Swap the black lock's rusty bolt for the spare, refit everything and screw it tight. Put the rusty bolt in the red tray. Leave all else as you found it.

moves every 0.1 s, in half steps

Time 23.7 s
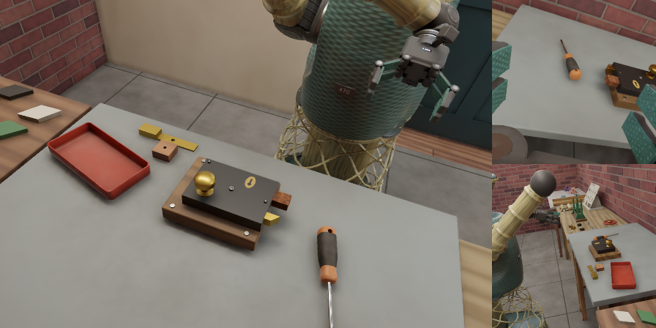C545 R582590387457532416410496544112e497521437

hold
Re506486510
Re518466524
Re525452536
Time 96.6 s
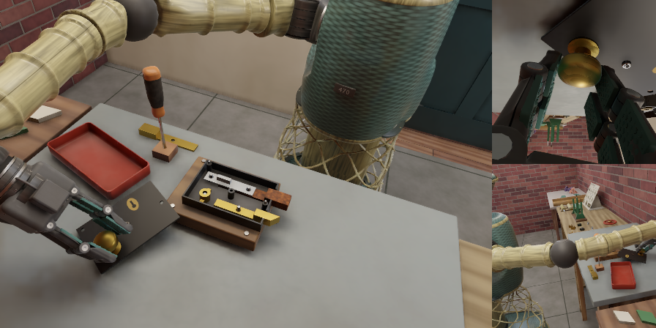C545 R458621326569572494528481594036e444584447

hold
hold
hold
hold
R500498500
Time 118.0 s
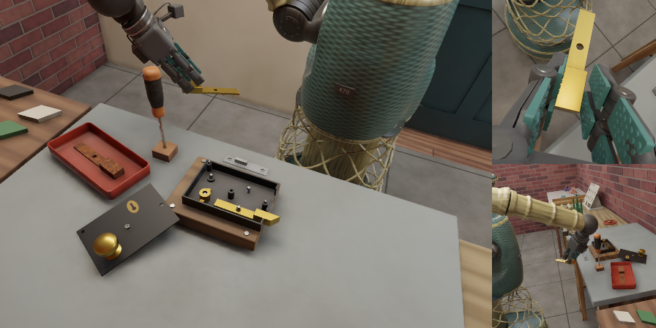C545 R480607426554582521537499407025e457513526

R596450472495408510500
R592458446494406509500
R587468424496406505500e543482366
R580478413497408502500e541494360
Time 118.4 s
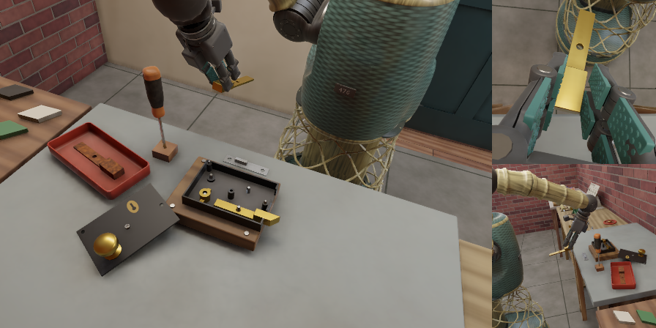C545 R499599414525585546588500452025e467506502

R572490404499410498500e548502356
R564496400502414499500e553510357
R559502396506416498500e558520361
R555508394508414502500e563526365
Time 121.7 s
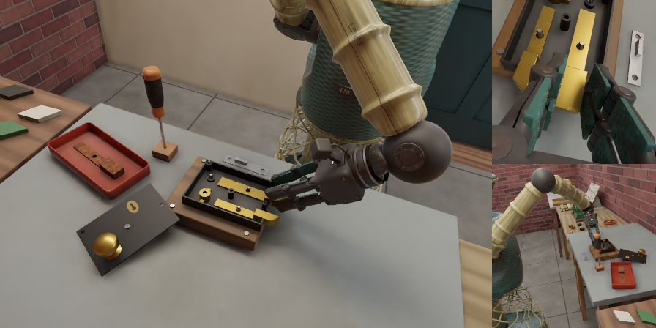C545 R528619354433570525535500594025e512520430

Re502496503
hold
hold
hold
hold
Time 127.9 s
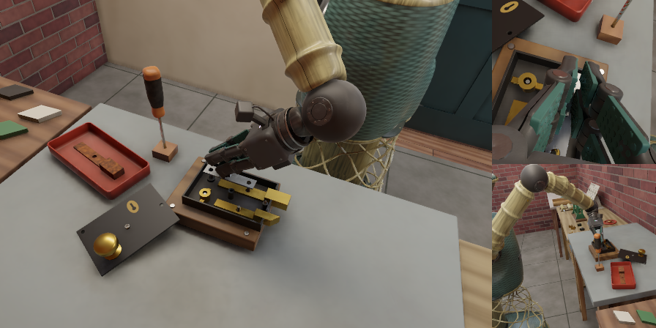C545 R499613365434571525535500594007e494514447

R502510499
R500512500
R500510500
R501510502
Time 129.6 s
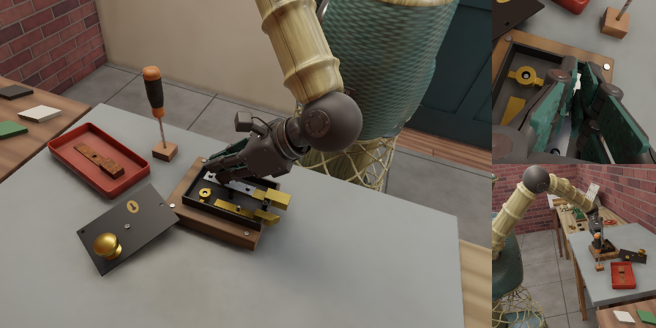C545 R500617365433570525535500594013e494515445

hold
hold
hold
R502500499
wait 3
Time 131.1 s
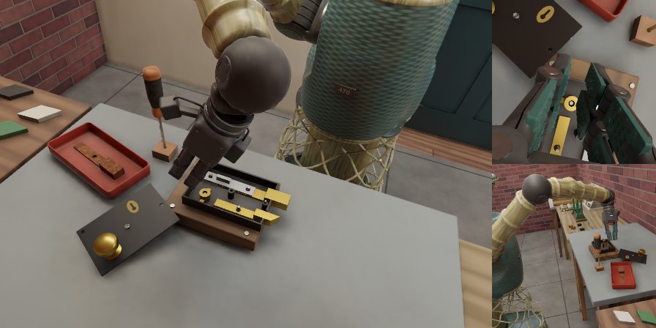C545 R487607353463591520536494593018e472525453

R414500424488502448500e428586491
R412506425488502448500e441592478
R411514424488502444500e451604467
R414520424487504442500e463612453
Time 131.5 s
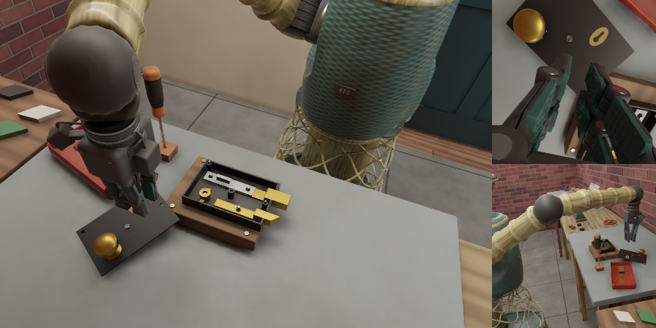C545 R466607335507599512533486593018e460544448

R429524436488504448500e476604451
R449522454492502458500e491586456
R476512477494500475500e496550474
R495504492497500492500
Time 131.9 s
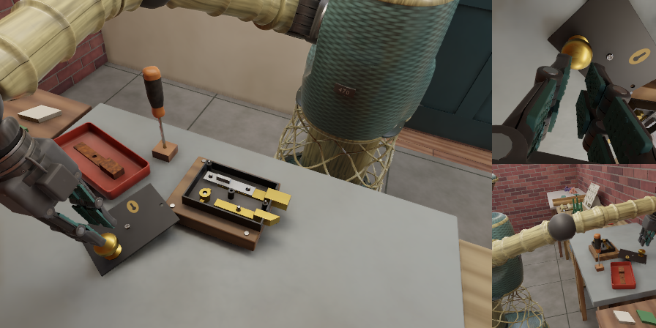C545 R454611325537593507529482594018e457562439

hold
hold
R502502499
hold
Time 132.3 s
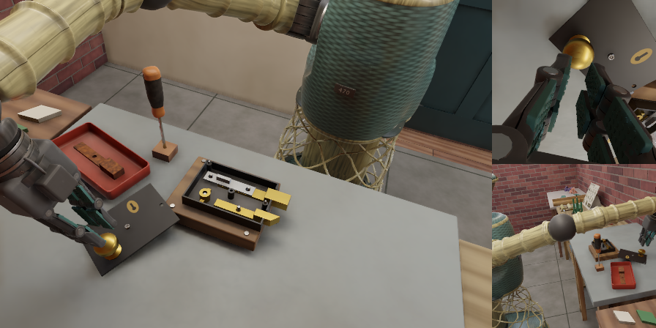C545 R454611325537593506530482594018e457562439

hold
R502500499
hold
hold
hold
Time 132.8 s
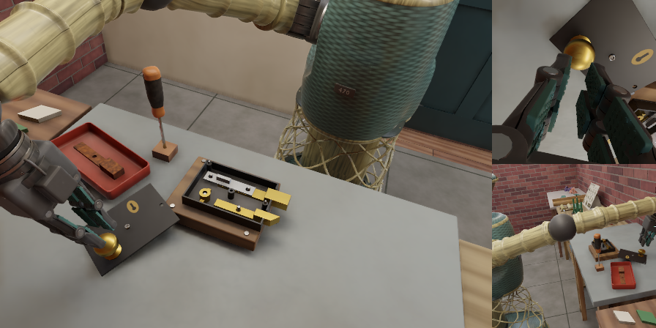C545 R454612324537593506530482594018e457563439

R503502501500500500530
R503506501
R506510501
R508514502
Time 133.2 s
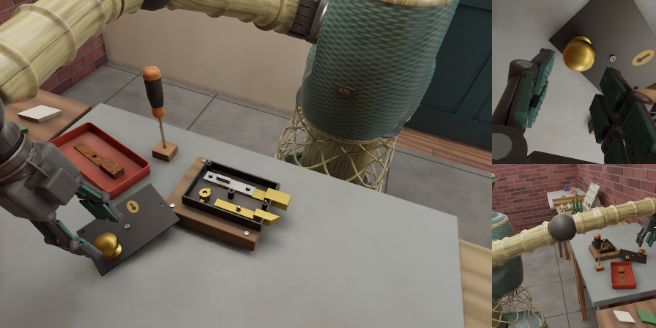C545 R455612325537593506530482594048e457563439

R513526501
R517538504
R517540504
R514534503500498500500
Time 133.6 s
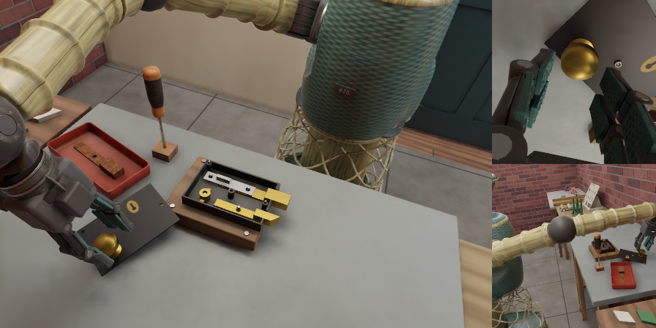C545 R458620325537593506530482594048e455564441

R508522502
R506512501500500500500
R503504501
hold
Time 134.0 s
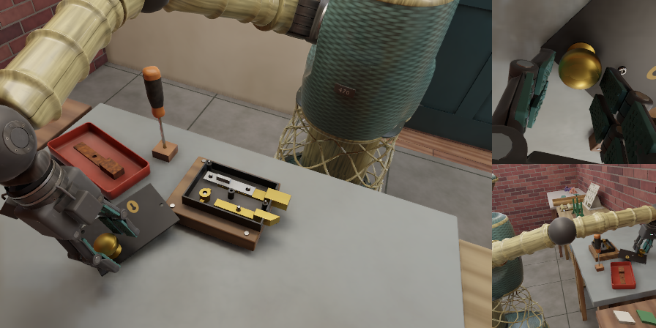C545 R459623325537593507529482594048e454565441

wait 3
R501498502
hold
hold
R502498499
hold
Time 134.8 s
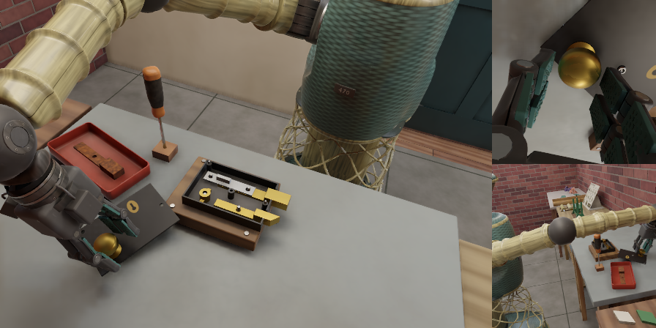C545 R459623325537593507529482594048e454565441

R500498500500500500460
R501500502500500500460
R501500502500500500460
R502500499500500500463
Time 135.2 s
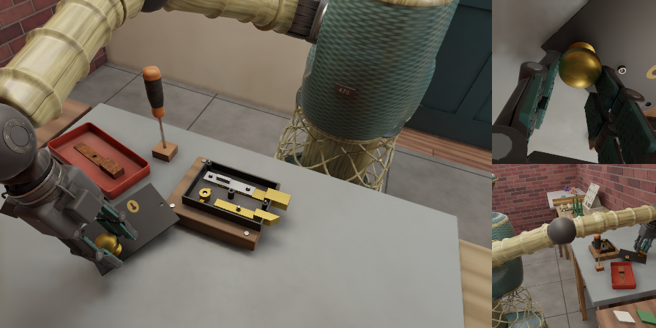C545 R459623326537593507529482594036e454565441

R502500499
hold
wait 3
R500488500
R503474501500502500500
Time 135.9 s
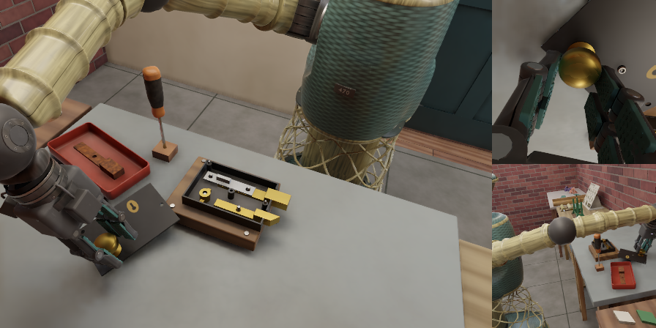C545 R459622325537593506529482594036e454565441

R512452507497512495500e487484525
R524438515492526488500
R541424531484544482500
R560416542478560481500
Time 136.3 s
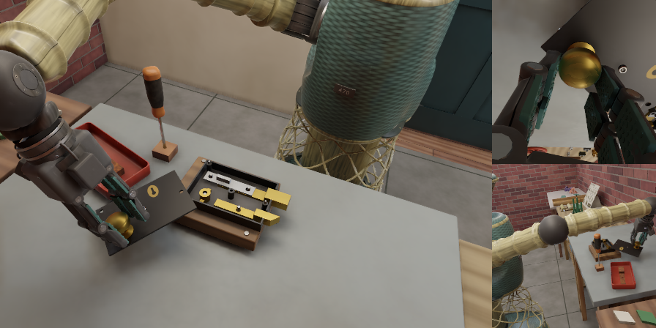C545 R465610329544589488550487586036e448559453

R578426555481566489500
R586446561488566500500e480418629
R588472560503562512500
R584490561515560519500
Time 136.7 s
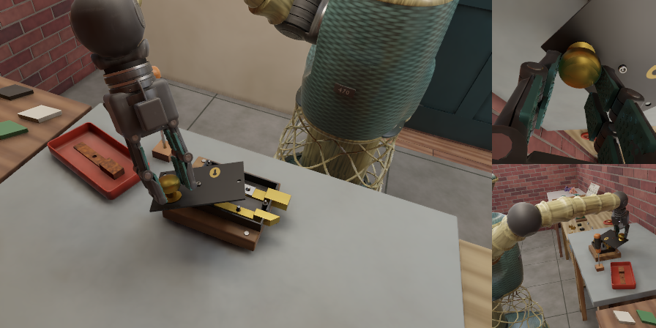C545 R481601340532588465581493558036e444541479

R573510555526558522500
R559524548536556522500e603390472
R534528531530540517500
R515526512517518508500
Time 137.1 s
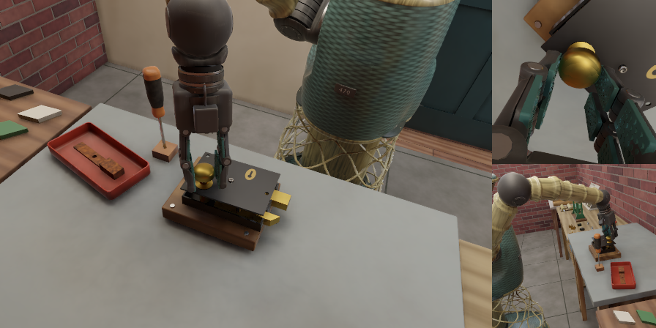C545 R493606350504597477598501521036e462518477

R503514505
hold
hold
hold
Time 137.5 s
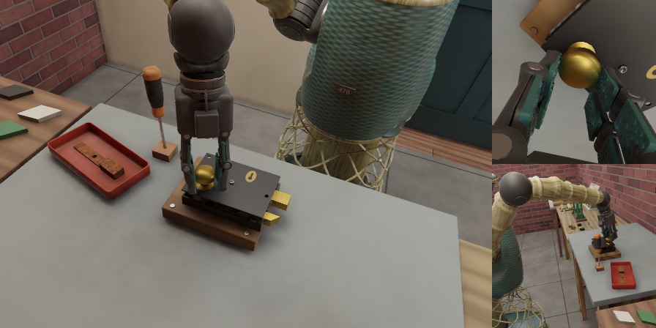C545 R493608350504597478598500521036e464518476

R503496498
R506498494503500501500
R507502496
R503506498
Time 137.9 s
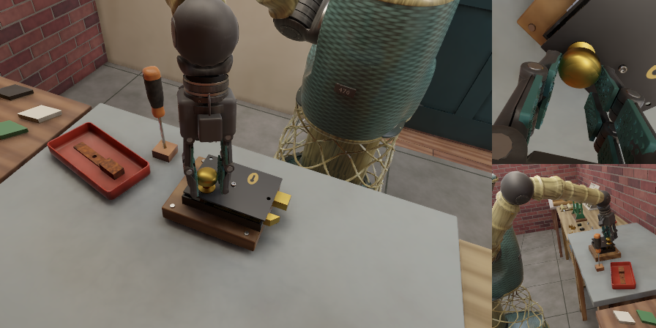C545 R494608350504598479598501521036e465518474

R501506502
R499506503
hold
hold
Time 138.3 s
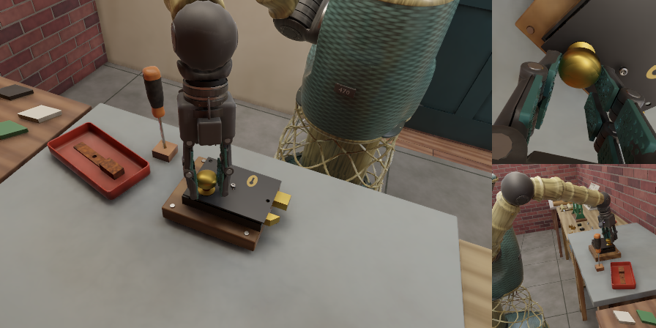C545 R494610350504598479598501521036e465518474

hold
R502490499
R502484499
R501486502
hold
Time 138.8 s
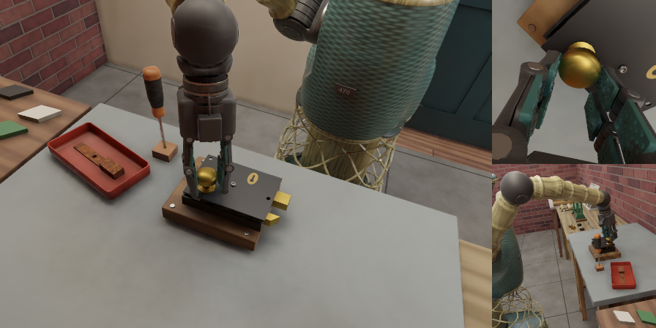C545 R494608350504598479598501521036e465517474

hold
hold
R500498500500502500500
R497498502
R498500501
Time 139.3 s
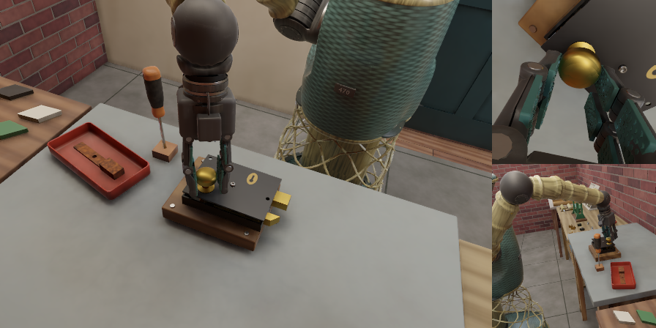C545 R494608350503598479598501520036e465517475

R498504501
R501508502
R501506502
R501502502
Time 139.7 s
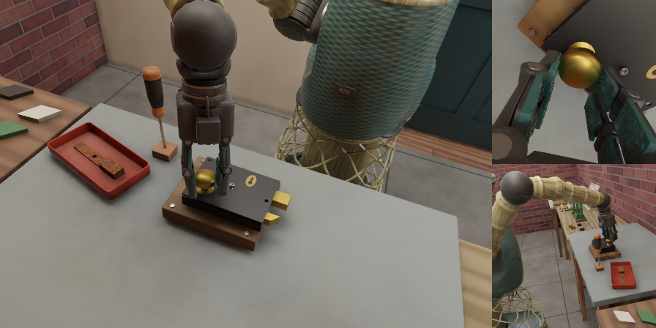C545 R494610350503598479598501520036e465517474

hold
hold
hold
R503490501
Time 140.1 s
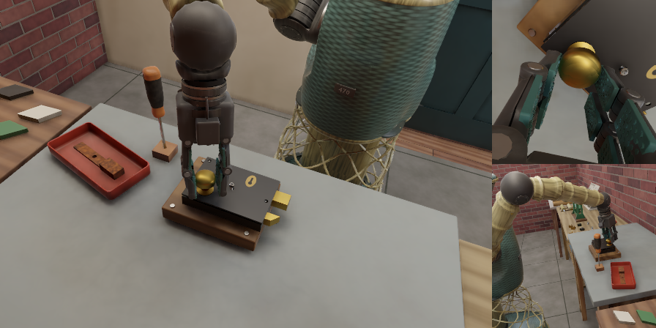C545 R494610350504598479598501520036e465518474

R502484499
R502486499
hold
hold
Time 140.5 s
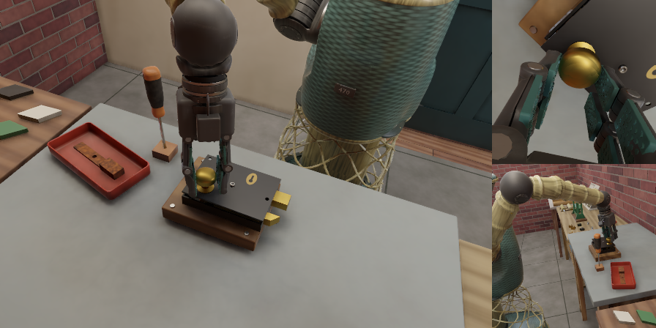C545 R494609350503598479598501520036e465517474

R501496502499498498500
R501498502
R499500503
R501504502e493508500
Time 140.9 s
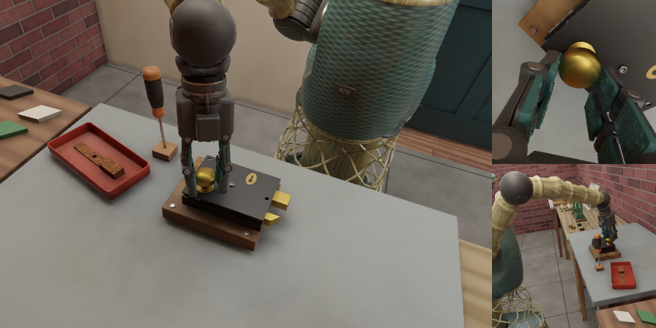C545 R494609350504597478598501521036e465517475

R501504502
R500504500
hold
hold
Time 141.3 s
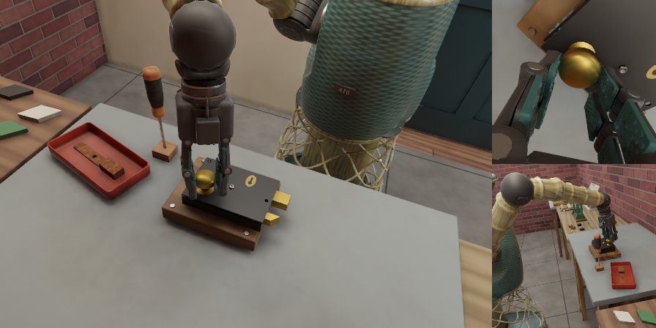C545 R494610350504597478598501521036e464518475

hold
hold
R501498502
R500500504501500497500
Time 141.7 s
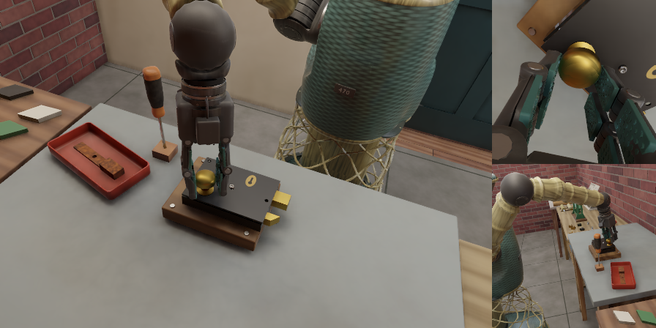C545 R494610350504597478598501521036e464518475

R499502506500500496500
R499506503
R501506502
R503506501
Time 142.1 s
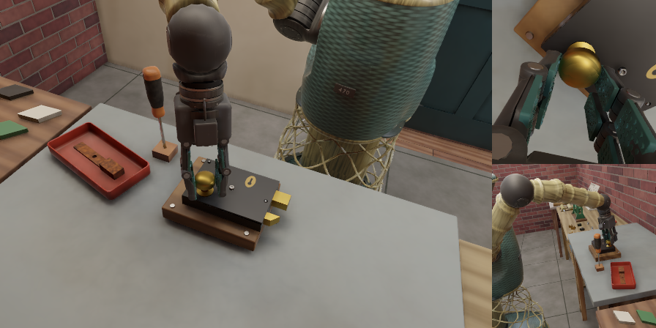C545 R493612351505597478598499521036e463519475

R502506499
R500510500
R500496500
R500496500501500497500
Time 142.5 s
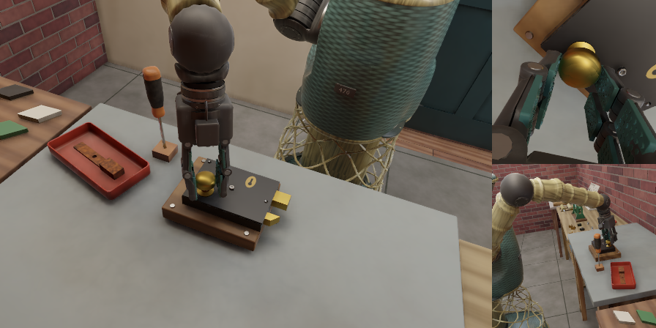C545 R493612350505597478598500521036e463519475

hold
hold
hold
hold
R500500500500500500512
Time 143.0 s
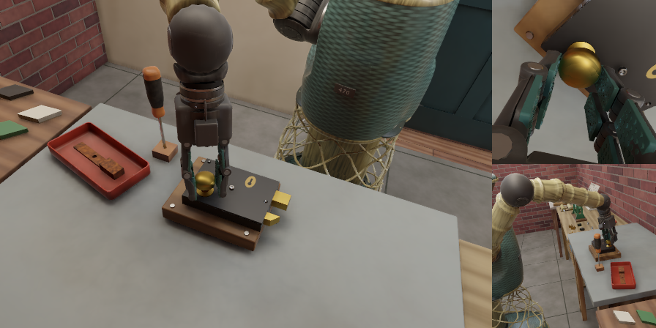C545 R493612350505597478598500521036e463519475

hold
hold
hold
hold
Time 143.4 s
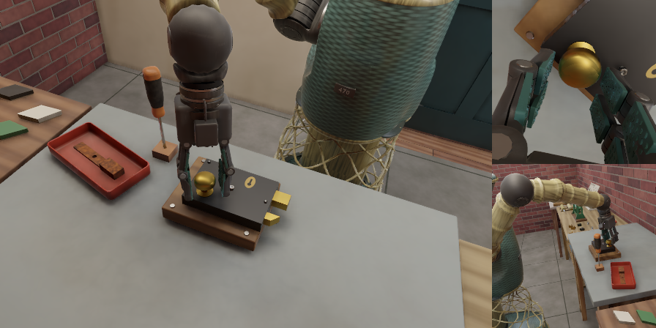C545 R493612350505597478598500521048e463519475

hold
R501480502500500500510
R501458502500498500500
R502436506500492500500
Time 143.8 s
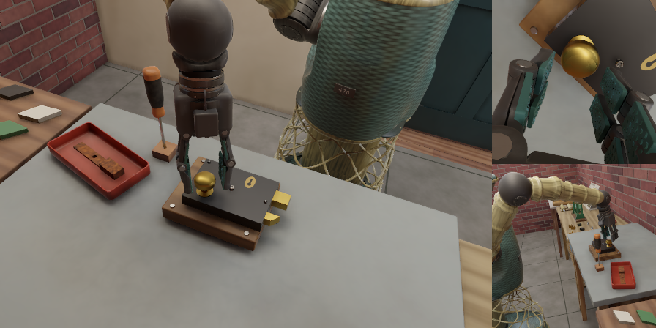C545 R493608351505597478598499521048e464518476

R502426518501484502500e492494529
R498408542504460502500e475502547
R491398565506438506500e463510561
R478404585506422506500e454520570
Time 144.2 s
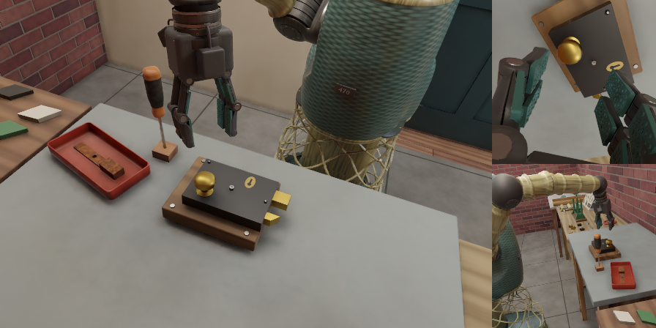C545 R493589359509598482588501547058e459518486

R463422595505414508500e449530573
R447442600505408508500e445540573
R434462601505404511500e445546570
R424486589503404512500e445554563
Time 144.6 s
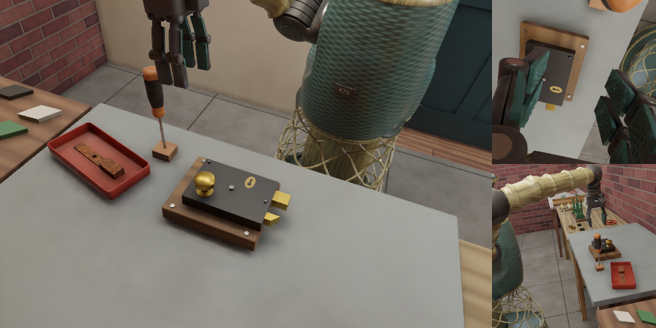C545 R480575382510599492532504595058e448526502

R418504576502404511500
R424516556501414509500
R437520535500430507500
R465514515499458506500
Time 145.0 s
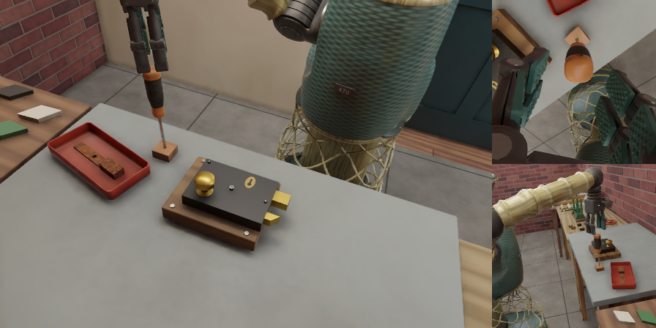C545 R465578393508600497475505597058e439536511

R489506505
hold
hold
hold
hold
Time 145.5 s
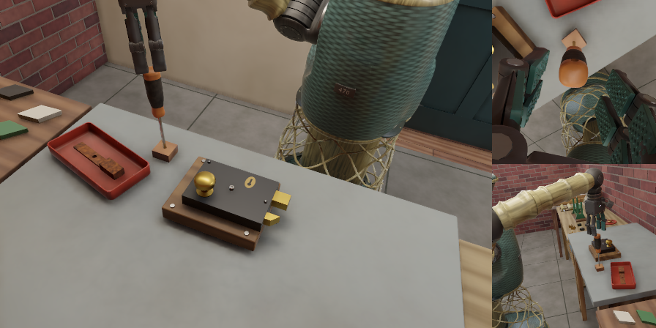C545 R465578393507600497473505596058e438537512

R503526498
R505552497e488520496
R504574495503500501500e484528494
R504580495e486526492
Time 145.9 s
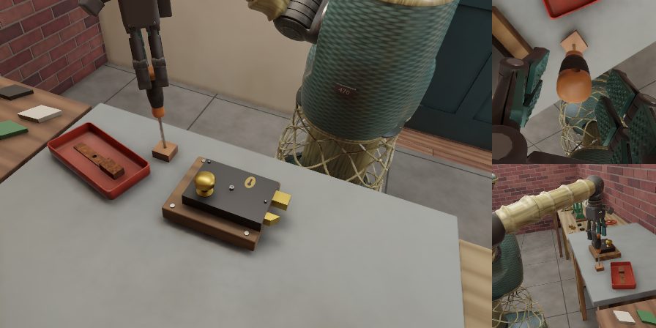C545 R465585392507600497473505596058e436541511

R505560497
R503528501
R503508501
hold
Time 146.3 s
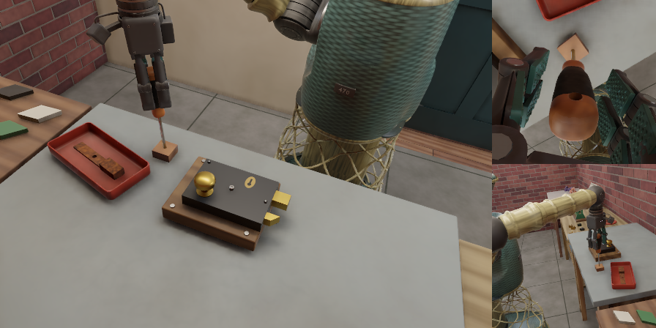C545 R466596392507600498473504596058e435543511

hold
R500498500
R500498500500500500460
R500498500500500500460
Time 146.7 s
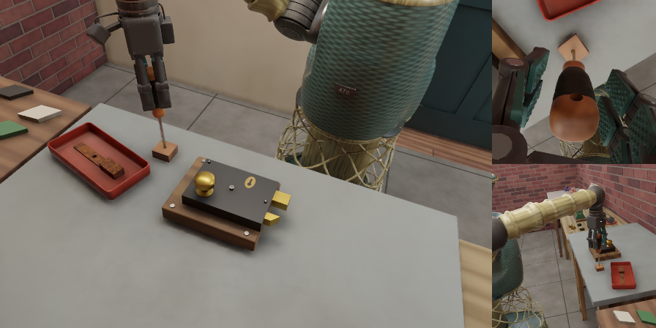C545 R466596392507600498473504596056e435543511

R502500499500500500460
R502500499500500500462
hold
hold
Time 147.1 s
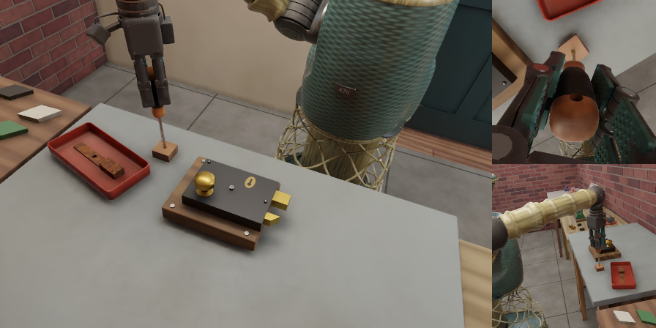C545 R466596392507600498473504596030e435543511

hold
hold
R508496497502500506500
R514492496504500510500
R511482495503500508500
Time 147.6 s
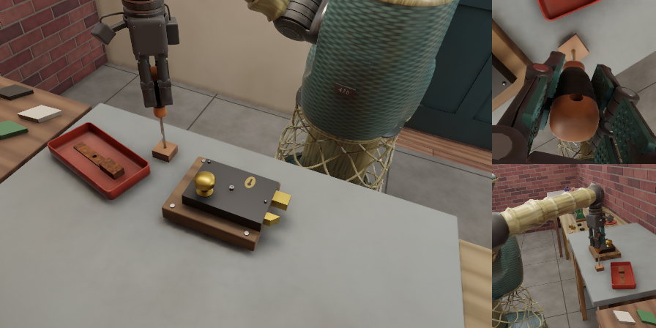C545 R467595391503600500473501596030e436541509

R506472498
R504458502
R504450502
R506464501e506492498
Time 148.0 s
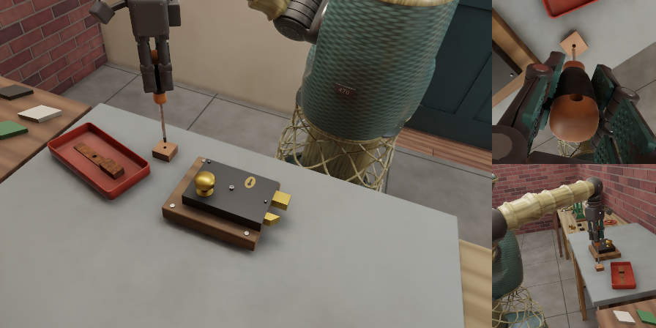C545 R468587391502600499473501596030e438537509

Re501500497
hold
R500500500
R506496498500496500500
